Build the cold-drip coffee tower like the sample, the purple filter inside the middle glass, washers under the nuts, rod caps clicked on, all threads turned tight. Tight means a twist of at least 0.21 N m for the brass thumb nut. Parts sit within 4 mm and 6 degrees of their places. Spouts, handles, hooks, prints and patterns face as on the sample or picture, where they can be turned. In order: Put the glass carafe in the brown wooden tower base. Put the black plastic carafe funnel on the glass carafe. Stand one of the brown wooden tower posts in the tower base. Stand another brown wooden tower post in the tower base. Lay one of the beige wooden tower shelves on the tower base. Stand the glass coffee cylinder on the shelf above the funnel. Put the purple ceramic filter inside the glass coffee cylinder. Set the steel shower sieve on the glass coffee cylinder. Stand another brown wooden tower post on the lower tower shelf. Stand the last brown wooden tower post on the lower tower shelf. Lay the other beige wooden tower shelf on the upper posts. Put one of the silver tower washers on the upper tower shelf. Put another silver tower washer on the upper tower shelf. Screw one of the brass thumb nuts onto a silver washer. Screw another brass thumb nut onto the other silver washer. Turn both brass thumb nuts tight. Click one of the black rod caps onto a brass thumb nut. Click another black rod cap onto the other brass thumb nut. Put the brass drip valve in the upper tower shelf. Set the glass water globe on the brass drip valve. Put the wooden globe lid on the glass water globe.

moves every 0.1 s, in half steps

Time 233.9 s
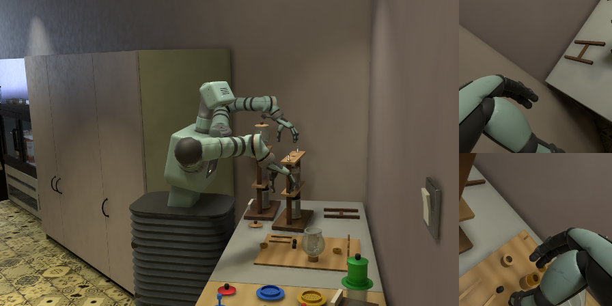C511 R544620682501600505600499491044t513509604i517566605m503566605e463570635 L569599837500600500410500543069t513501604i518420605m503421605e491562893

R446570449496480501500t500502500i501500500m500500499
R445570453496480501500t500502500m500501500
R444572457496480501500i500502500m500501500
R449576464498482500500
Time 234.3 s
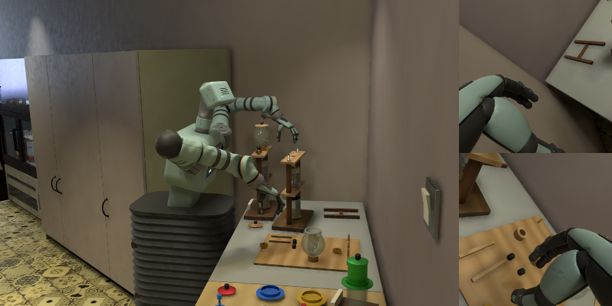C511 R532637671500600502600499507042t513512604i518566605m503567605e448564639 L569599837500600500410500543069t513501604i518420605m503421605e491562893

R458578471498484500500
R470576481496486501500
R482566491498488500500
R493550495498492500500
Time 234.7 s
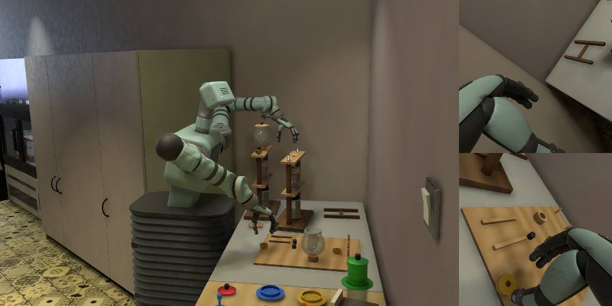C511 R527653667500600501599500517042t513512604i518567605m503567605e448566638 L569599837500600500410500543069t513501604i518420605m503421605e491562893

R498534498
R498516502
R498502502500500500500
hold
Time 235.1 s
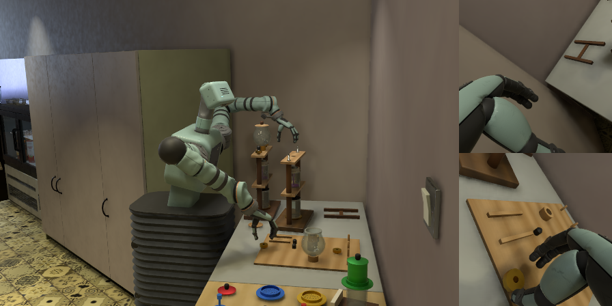C511 R527657667500600500598500518042t513512604i518567605m503567605e451569637 L569599837500600500410500543069t513501604i518420605m503421605e491562893

hold
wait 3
R498498502
hold
hold
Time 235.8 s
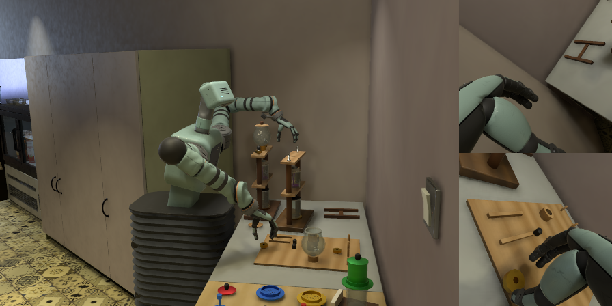C511 R527657667500600500598500518042t513512604i518567605m503567605e451569636 L569599837500600500410500543069t513501604i518420605m503421605e491562893

hold
R498508502
R496518503
R496524501
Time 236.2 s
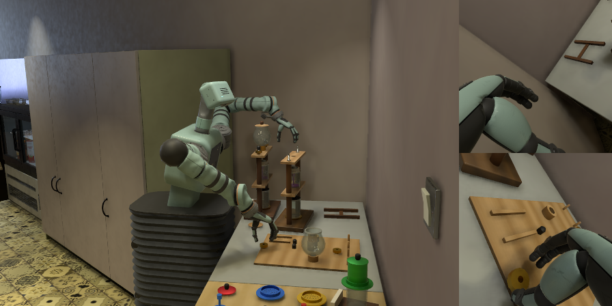C511 R527660668500600500598500518042t513512604i518567605m503567605e452570636 L569599837500600500410500543069t513501604i518420605m503421605e491562893

R498524500
R498520500
R498514500
hold
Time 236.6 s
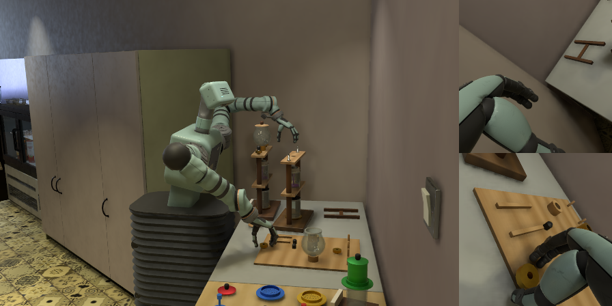C511 R527664668500600500598500518042t513512604i518567605m503567605e454573635 L569599837500600500410500543069t513501604i518420605m503421605e491562893

hold
hold
Rt500505500i500495500m500495500
hold
Rt500505500i500495500m500495500
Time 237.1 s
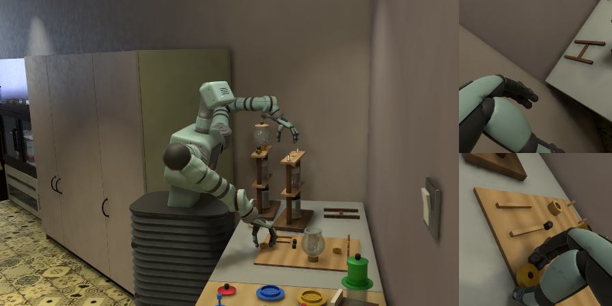C511 R527664668500600500598500518034t513516605i517563606m503562605e454573635 L569599837500600500410500543069t513501604i518420605m503421605e491562893

Rt500504500i500494500m500495500
Rt500504500i500494500m500495500
Rt500504500i500494500m500495500
Rt500504500i500494500m500495500
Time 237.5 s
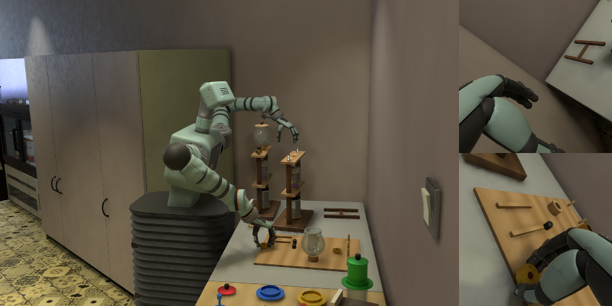C511 R527664668500600500598500518025t513519605i518557606m503557605e454573635 L569599837500600500410500543069t513501604i518420605m503421605e491562893

Rt500499500i500499500m500495500
Rt500503499i500497499m500500499
Rt500509498i500495498m500500499
Rt501513497i500493498m500499499
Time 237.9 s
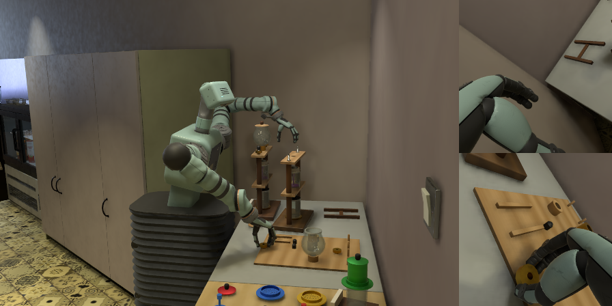C511 R527664668500600500598500518024t512520604i518556605m503556605e454573635 L569599837500600500410500543069t513501604i518420605m503421605e491562893

hold
Rt501510498m500497499
hold
hold
R498484500
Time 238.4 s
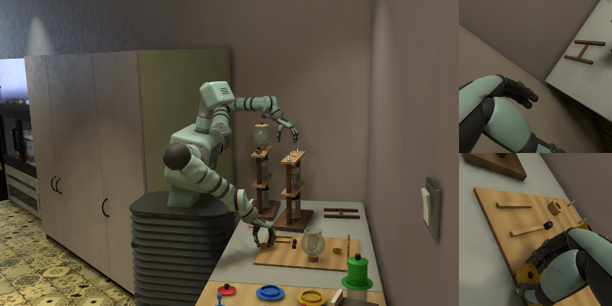C511 R527664668500600500598500518023t512520604i518556606m503556605e454573635 L569599837500600500410500543069t513501604i518420605m503421605e491562893

R502470502
R513460506500496500500
R528454511500494498500
R546444520500492500500
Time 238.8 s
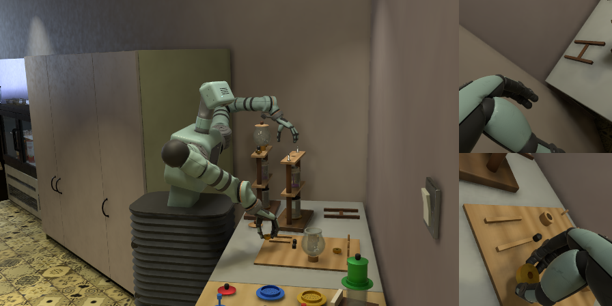C511 R531655669500600500598500521023t512520604i518556606m503556605e453571636 L569599837500600500410500543069t513501604i518420605m503421605e491562893

R560436530500490500500
R568432537500488500500
R573428542500488500500
R571426546500488500500
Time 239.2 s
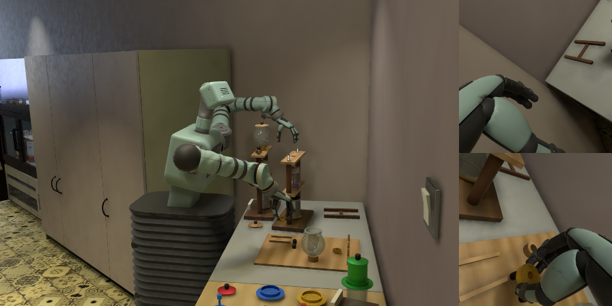C511 R547640678499600500596501530023t512520604i518556606m503556605e462574634 L569599837500600500410500543069t513501604i518420605m503421605e491562893

R570426548502490498500e569508502
R566426553502490498500e576506507
R565426555500488498500t502510498i499492498e579508512
R561426556500488498500e582500518
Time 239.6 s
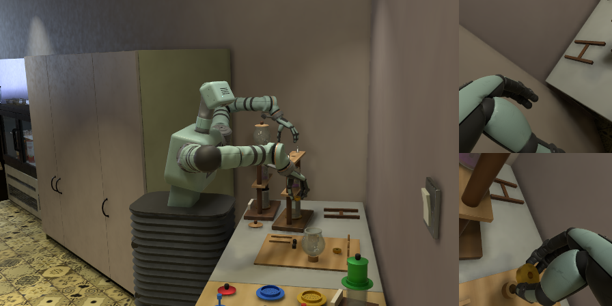C511 R562625690500600500593500538023t513520604i518556606m503556605e479576636 L569599837500600500410500543069t513501604i518420605m503421605e491562893

R555426559500490500500
R552424564500490500500
R549426566502490498500
R543426571502488498500
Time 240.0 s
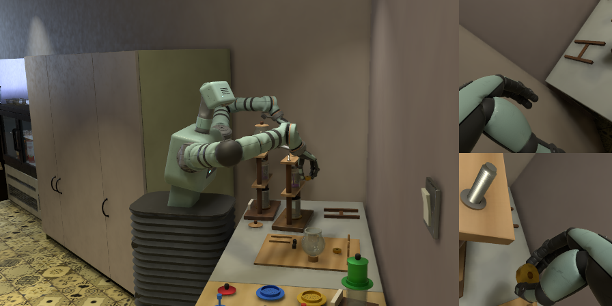C511 R573609704500600500589500545023t513520604i518556606m503555605e496574643 L569599837500600500410500543069t513501604i518420605m503421605e491562893

R537424573500488498500
R530426576500490498500
R524426579500490498500
R515428583500490500500
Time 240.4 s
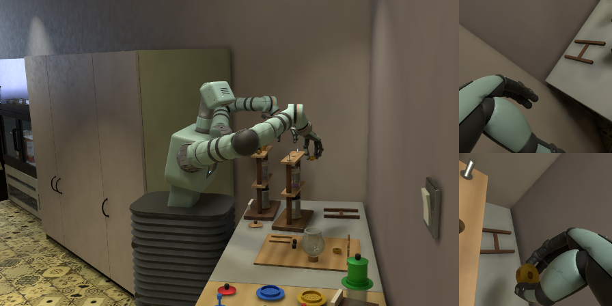C511 R580593721500600500585501553023t513520604i518556606m503555605e510567654 L569599837500600500410500543069t513501604i518420605m503421605e491562893

R507430586502490500500
R498434590502490498500
R490438591502490498500
R479448589502490498500
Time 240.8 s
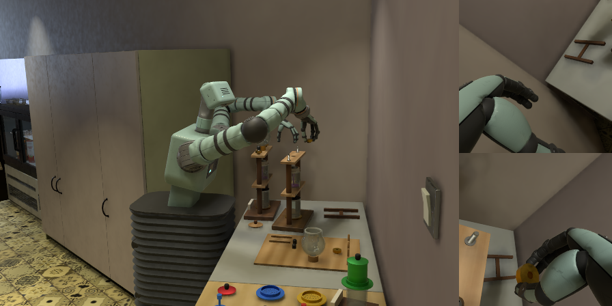C511 R579580742500600500581500559023t513520604i518556606m503555605e519559668 L569599837500600500410500543069t513501604i518420605m503421605e490562893

R471460587500490498500
R466478573500492500500
R467496557502494500500
R474512537502496500500
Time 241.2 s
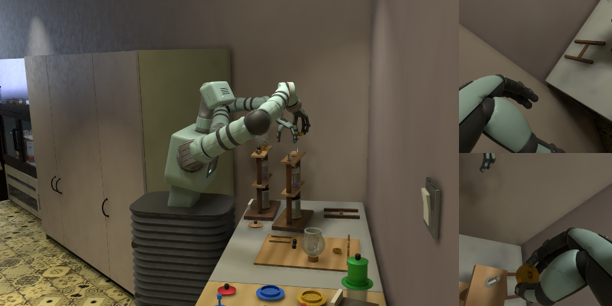C511 R573577757500600500577500563023t513520604i518556606m503555605e522554678 L569599837500600500410500543069t513501604i518420605m503421605e491562893

R481524520502496500500
R489532508
R494530501500498500500
R498516498
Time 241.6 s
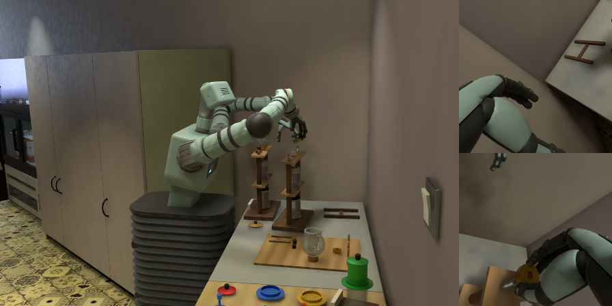C511 R571583759500600500576500565023t513520604i518556606m503555605e523556678 L569599837500600500410500543069t513501604i518420605m503421605e491562893

R498504498
hold
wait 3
R497496496
hold
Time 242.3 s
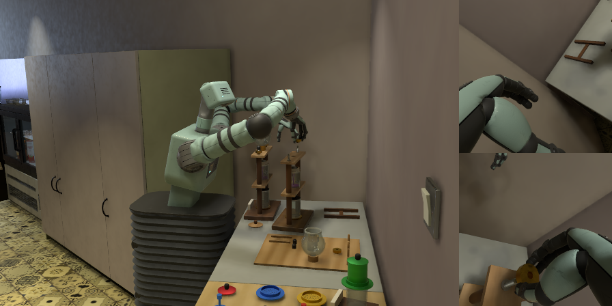C511 R571584759500600500576500565023t513520604i518556606m503555605e524557678 L569599837500600500410500543069t513501604i518420605m503421605e491562893

R495496497
hold
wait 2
R498506498
R496514499
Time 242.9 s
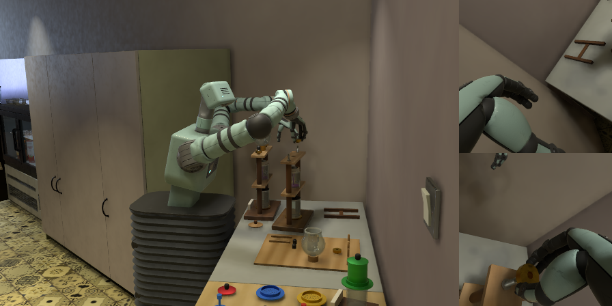C511 R571585759500600500576500565023t513520604i518556606m503555605e524557677 L569599837500600500410500543069t513501604i518420605m503421605e491562893

R496510499
R498504498
hold
hold
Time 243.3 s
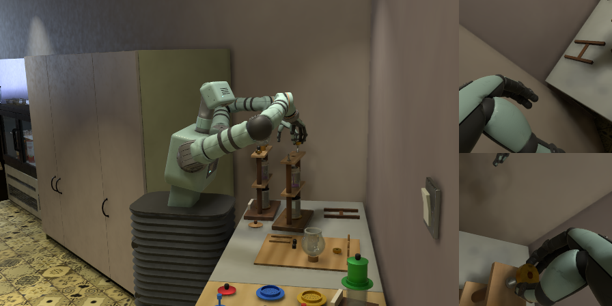C511 R571587759500600500576500565023t513520604i518556606m503555605e524558677 L569599837500600500410500543069t513501604i518420605m503421605e491562893

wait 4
R498498498
R498500500
R496502499
R496504499
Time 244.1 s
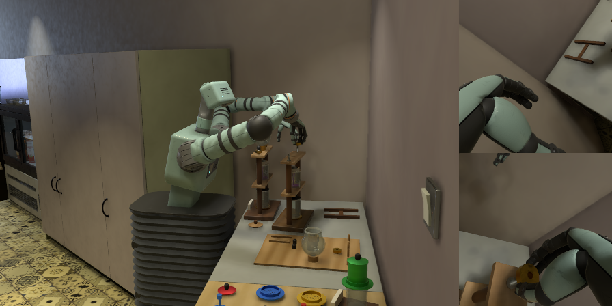C511 R571588759500600500576500565023t513520604i518556606m503555605e524559677 L569599837500600500410500543069t513501604i518420605m503421605e491562893

R498504498
hold
hold
hold
R496508499
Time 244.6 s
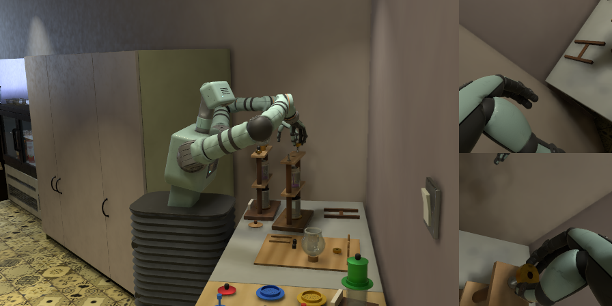C511 R571588759500600500576500565023t513520604i518556606m503555605e524559677 L569599837500600500410500543069t513501604i518420605m503421605e491562893

R496518499
R498520498e502508498
R498516498
R498508498
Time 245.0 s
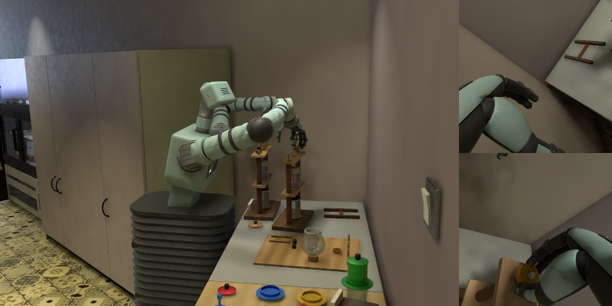C511 R571593759500600500576500565023t513520604i517556606m503555605e524561676 L569599837500600500410500543069t513501604i518420605m503421605e491562893

hold
Rt500510498m501499500
hold
Rt500507499i500494499
R496496499t500503500i500498500m500499500
Rt500499500i500501500m499500500
R498494498i500501500m499501500
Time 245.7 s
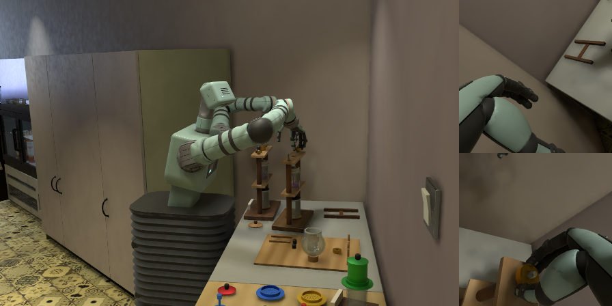C511 R571593759500600500576500565025t513519605i518557606m503556605e524561676 L569599837500600500410500543069t513501604i518420605m503421605e491562893

R498492498t500498500i500502500m500502500
R496478499t500498500i500502500m500503500
R496462499500502500500t500495500i500507500m500507500
R497450496500506500500t500494500i500509500m500508500
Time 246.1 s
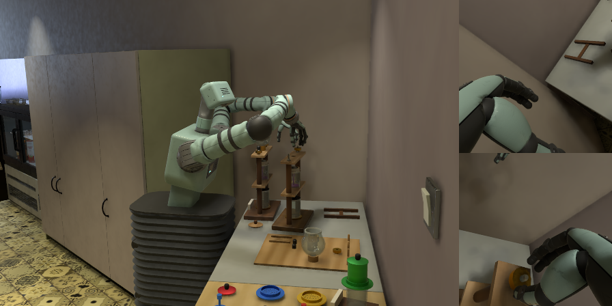C511 R571588759500600500577500564034t513515605i518562606m503561605e524558677 L569599837500600500410500543069t513501604i518420605m503421605e491562893

R499442492500512500500m500507500
R503444483500518500500i500503499
R505450471500522500500
R510462454500524500500
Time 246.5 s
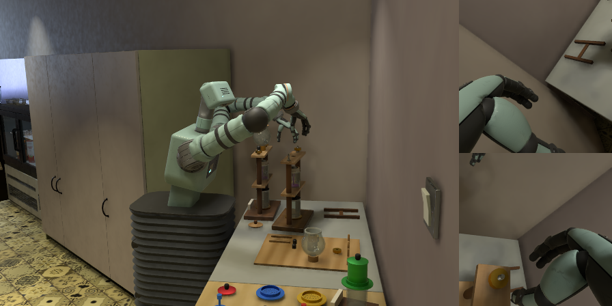C511 R572578755500600500584500554042t512512605i518566605m503566605e520551677 L569599837500600500410500543069t513501604i518420605m503421605e491562893

R513474439500526498500
R517490424500532498500
R519504413500536500500
R517514412500536500500
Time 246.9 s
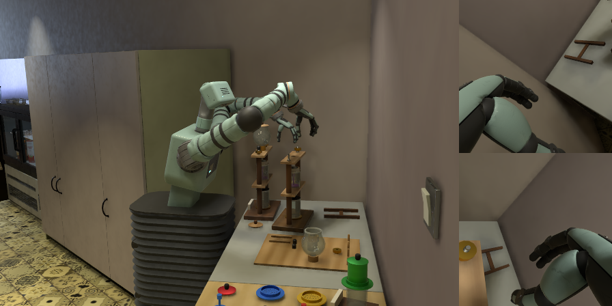C511 R577576737500600501595500530042t512512605i518566605m503567605e515550670 L569599837500600500410500543069t513501604i518420605m503421605e491562893

R517522412500538500500
R515528414500538500500
R513530416498536500500
R513534416498536500500
